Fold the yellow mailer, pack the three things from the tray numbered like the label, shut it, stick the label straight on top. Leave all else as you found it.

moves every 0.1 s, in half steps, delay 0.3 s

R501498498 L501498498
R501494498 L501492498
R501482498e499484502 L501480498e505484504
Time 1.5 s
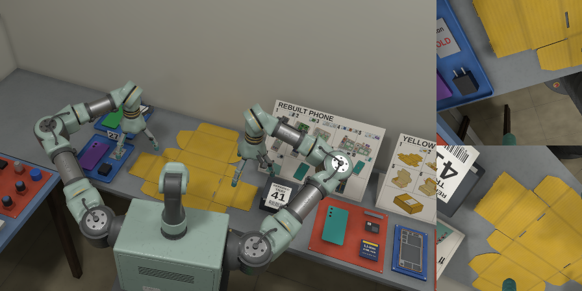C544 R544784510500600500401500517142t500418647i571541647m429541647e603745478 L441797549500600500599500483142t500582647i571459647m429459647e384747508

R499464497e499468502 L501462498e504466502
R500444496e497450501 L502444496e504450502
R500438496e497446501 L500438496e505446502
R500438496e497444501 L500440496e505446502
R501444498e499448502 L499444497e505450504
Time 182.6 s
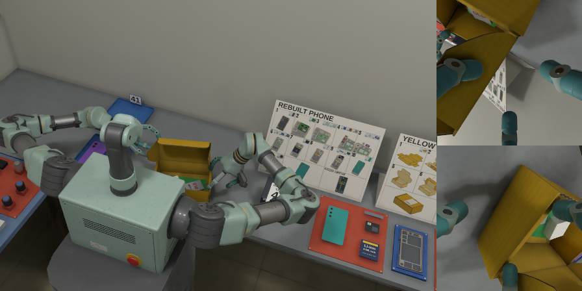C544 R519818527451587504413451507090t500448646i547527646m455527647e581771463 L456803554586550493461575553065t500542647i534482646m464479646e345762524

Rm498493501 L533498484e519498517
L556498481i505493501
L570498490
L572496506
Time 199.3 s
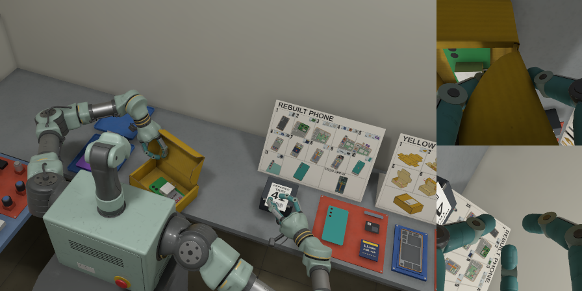C544 R566791482458508591503401510032t500476646i520512647m479512646e576768361 L464806546538591485511512599017t500526648i510494647m489494646e377757529

L491508500496500494500
L493506501497500497500
hold
L496500498
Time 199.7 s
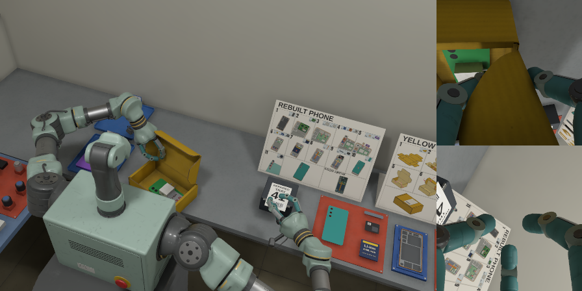C544 R566791482458508591503401510032t500476646i520512647m479512646e576768361 L463808547543588483512513598017t500526648i510494647m489494646e373761527

hold
L497498497500500500500
hold
R490498502499496493500
R472500514496484479500
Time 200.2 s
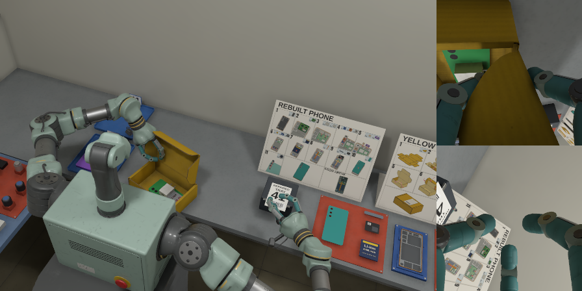C544 R566791482458508591503401510032t500476646i520512647m479512646e576768361 L462810547545587482512514598017t500526648i510493647m489494646e372762527

R453500527493472462500t500499500i501501500m499501500 L498496499
R443500534492466455500
R443502534493466453500
R451502526492472459500
R459500519494476464500
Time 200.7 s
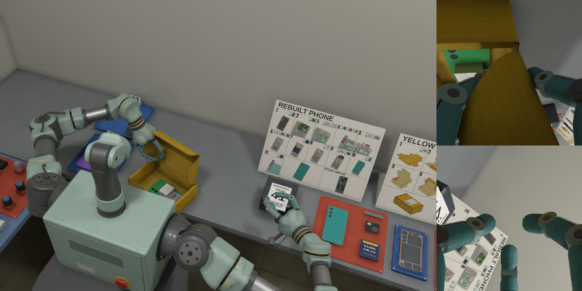C544 R563791483453513587493401511032t500476646i521512647m479512646e579764365 L462809547545587482512514598017t500526648i510493647m489494646e372762527

R466498513493480471500
R468498512494480473500t500499500i501500500m499500500
R462500516494478469500e502546536
R453500523492472464500
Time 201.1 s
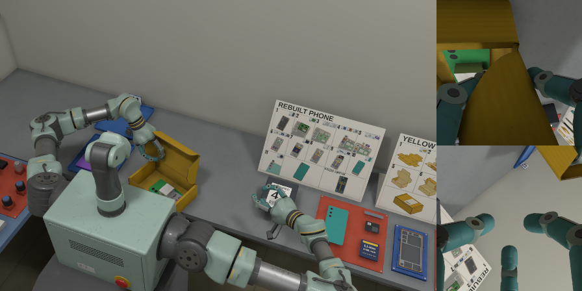C544 R554793489444530577467406512034t500475646i521513647m479513646e587752377 L462810547545587482512514598017t500526648i510493647m489494646e372762527

R445502530494468456500
R441504535492466450500
R437504538491464446500t500499500i501501500m499501500
R436504535490462443500
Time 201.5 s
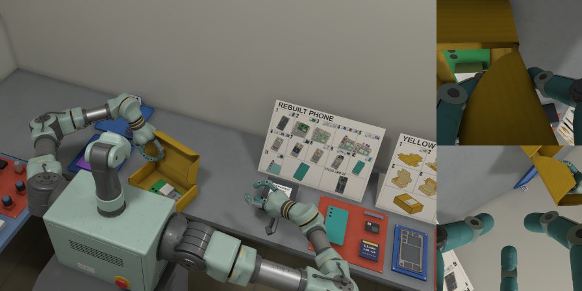C544 R549793491441540570453413510035t500474646i522513647m478513646e588756382 L462809547545587482512514598017t500526648i510493647m489494646e372762527

R431504531492462444500
R427508526491462446500
R415514519492466450500t500499500i501500500m499501500
R400522512492468455500
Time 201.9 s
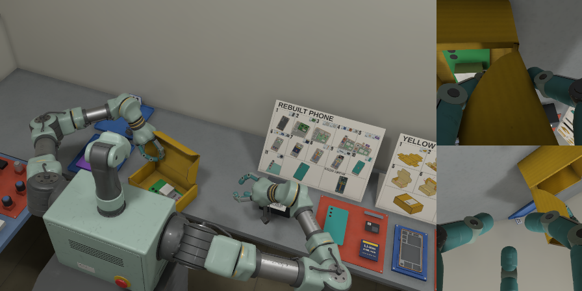C544 R538795497443563553426432501037t500473646i523513647m477513647e588764398 L462809547545587482512514598017t500526648i510493647m489494646e372762527

R387528502492472459500
R378534494493472462500
R376536488495474463500t500499500i501501500m499500500
R376538484495474463500
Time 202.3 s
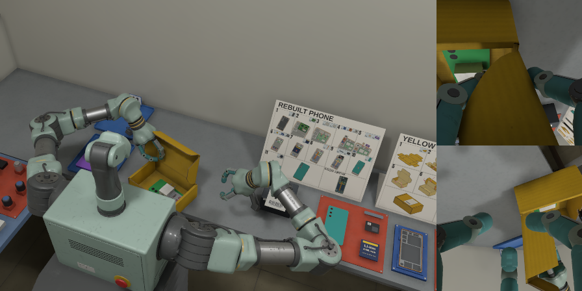C544 R525799501455580538411456486039t500472646i524513647m476514647e586767419 L462809547545587482512514598017t500526648i510493647m489494646e372762527

R378538485495474463500
R383540487494474464500
R403544492495478472500
R434550497497486481500
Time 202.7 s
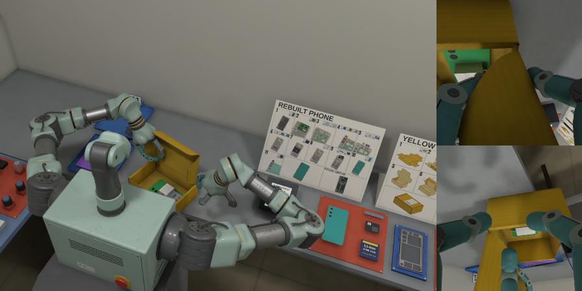C544 R505805499468590529407476473040t500472646i524514647m475514647e578769442 L462810547545587482512514598017t500526648i510493647m489494646e372762527

R463554503
R483556508
R491548509t500501500i497499499m502499499 L502496496
R496532505t500505498i493496497m507496497
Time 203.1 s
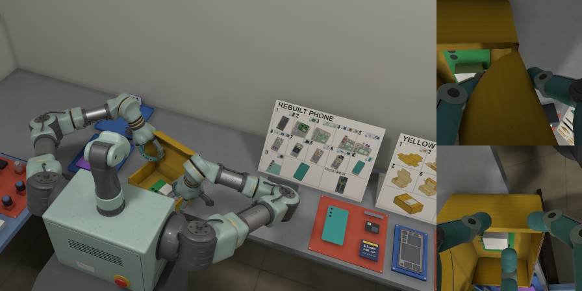C544 R488813498482596523408492461041t500471646i525514647m475514647e564769463 L462810547545587482513514598017t500526648i510493647m489494646e372762527

Rt500501500i498499500m502499500
Rt500505499i494496498m506497498
Rt500500501i502501501m498501501
R499496497t500504499i495497499m505497499
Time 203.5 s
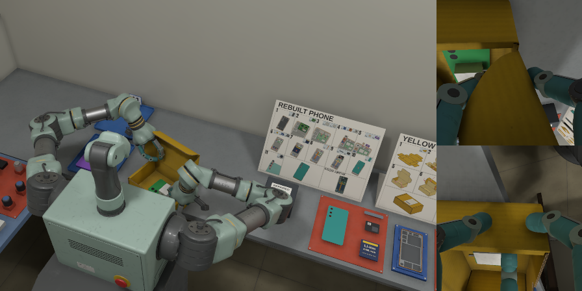C544 R485821500483596522408492461039t500472646i523514646m476514646e561774463 L462809547545587482512514598017t500526648i510493647m489494646e372762527

Rt500500501i501501502m499501502
Rt500503499i497498499m503498499
Rt500499501i502501501m498501501
R501498498
Ri501500501m499501501
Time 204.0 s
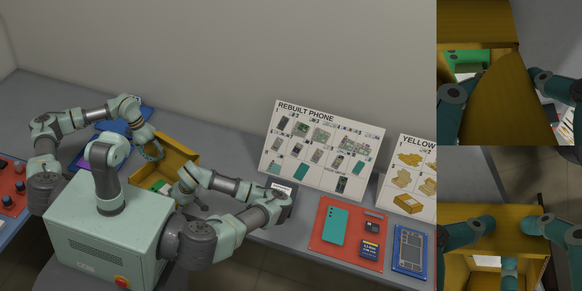C544 R485822500482596523408492461029t500477646i519511646m481511646e561775463 L462810547545587482512514598017t500526648i510493647m489494646e372762527

R500498500t500505498i493496497m507496497
Rt500501500i498499500m501499500
Rt500506498i493496497m507496497
Rt500499501i501501501m499501501
Rt500504499i495497498m505497498
Rt500508497i490495495m509495496
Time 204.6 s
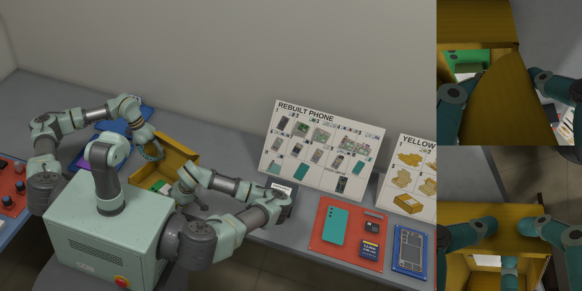C544 R485822500482596522408492461023t500479646i516509645m483509645e561775463 L462810547545587482512514598017t500526648i510493647m489494646e372762527

Rt500514494i483491491m516490491
Rt500509496i486494493m513492493
Rt500504499i491498497m511494495
Rt500506497i490498495m514492492
Rt500507497i489498495m515491492
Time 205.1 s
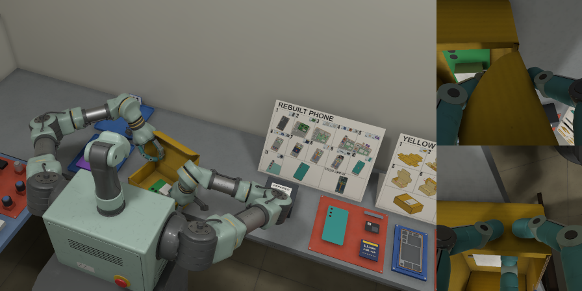C544 R485822500482596522408492461011t500487643i511503643m487507644e561775464 L462810547545587482512514598017t500526648i510493647m489494646e372762527

R498498499t500508496i488497494m517490491
Rt500510495i487497492m519489489
Ri487497493
hold
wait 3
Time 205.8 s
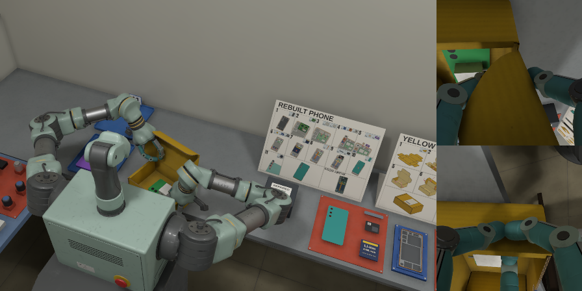C544 R485822500483596522408492461007t500488643i507499641m487508645e560775464 L462809547545587482512514598017t500526648i510493647m489494646e372762527

hold
L502496496
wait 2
R509498500500498500500 L509498495500498500500
R520498500500496500500 L516498494500496500500
R536498503500492500500 L526498492500492500500
R549498504502488501500 L533496491499490502500
R557498504502486501500 L538496489499488502500
R562498504502486501500 L542496488499486502500
R562498504500486500500 L542498488500486500500
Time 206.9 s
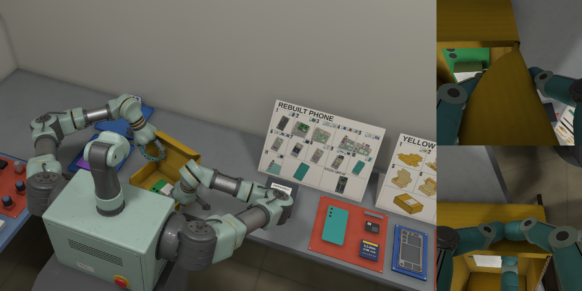C544 R487822500483596522409492460006t500488643i507499641m487508645e562774462 L464809547546587483510514598017t500526648i510494646m489494646e373762527

R561498505500486500500 L540498489500486500500
R561498505500486500500e537476462 L540498489500486500500
R561498505502486501500 L538498489500486500500
R561498505502486501500 L540498489500486500500
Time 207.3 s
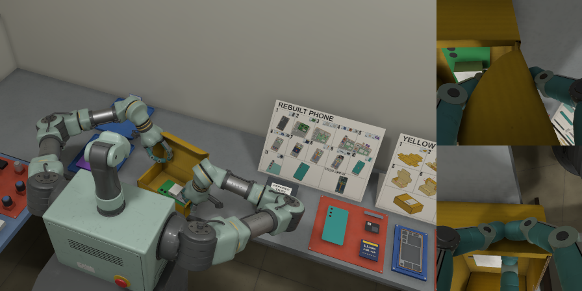C544 R496822501481596521412492454006t500488643i507499641m487508645e569772455 L469809546546587486504514599018t500527648i510494646m489494646e377763528

R559498505500486500500 L537498490500488500500
R550498505500488500500 L533496491500490500500
R538498504500490500500 L526498492500492500500
R522498501
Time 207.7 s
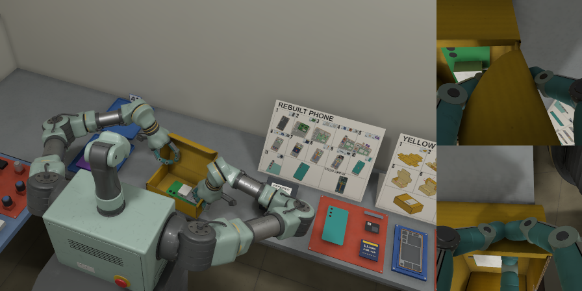C544 R507822502479596519416492446006t500488643i507499641m487508645e575768448 L477809544548587490494514599018t500527648i510494646m489494646e382765528

hold
hold
hold
hold
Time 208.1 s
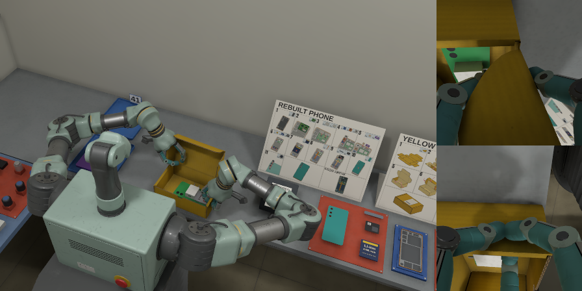C544 R515822503478596517420492441006t500489643i507499641m487508645e578766444 L482809543548587493489514598018t500527648i510494646m489494646e386765529

hold
L498496499
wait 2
L496496498t500499499i499501500
L495496498t500501500i499500500
L493494497t500502500i501499500m499499500
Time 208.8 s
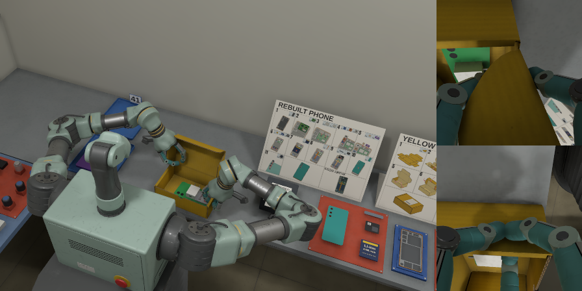C544 R515822503478596517420492441006t500489643i507499641m487508645e579766444 L482810543549587493489514598018t500526648i510494646m489494646e386766529

Lt500501500
L495494498t500501500i502499500m498499500
L495494498i501500500
L490492498t500508499i513493499m488493500
L487492499t500503499i512494499m492495500
